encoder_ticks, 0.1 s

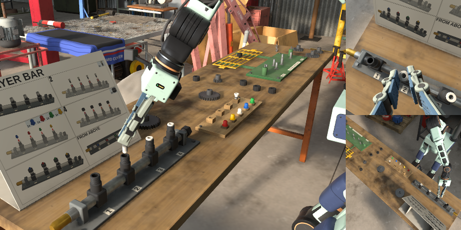R joints -1 46 49 112 -91 28 -105, 498 372 151, 40 31 -86, 61 -79 -1, 18. Torso joints 380. Base. Camera 15 924 528, 49 -77 -41, -84 -54 1
2041,2567,2603,3318,1011,2367,850,18,380,0,0,2048

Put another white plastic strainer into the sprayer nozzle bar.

2034,2576,2594,3316,986,2363,871,0,380,0,0,2048
